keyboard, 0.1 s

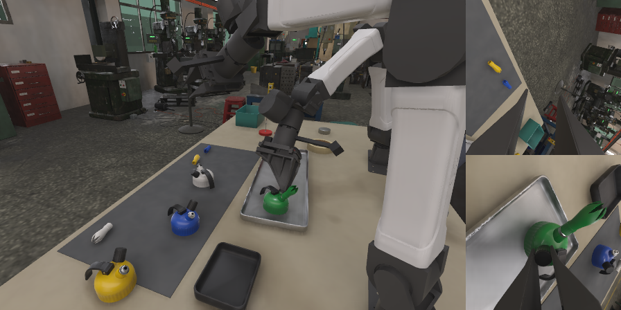R 129 309 479, -35 76 -55, -46 -65 -60, 18. L -100 97 581, -52 59 61, -33 -80 50, 36. Camera 363, 0 43 90, 100 -1 0

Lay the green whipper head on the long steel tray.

R> f1 s1 k1 x10
